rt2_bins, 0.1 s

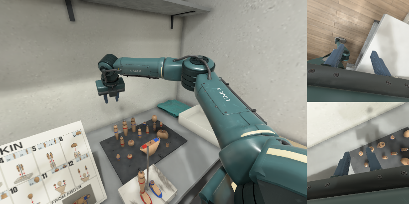R 657 -261 263, 48 -12 -87, -23 -97 1, 39. L 182 511 170, 1 0 -100, 99 10 1, 66. Base. Head -40 26. Camera 100 -59 522, 69 -58 -44, -64 -77 0

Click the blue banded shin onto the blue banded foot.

0 128 128 109 127 126 136 165 128 128 128 128 128 128 103 128 128 128 128 128
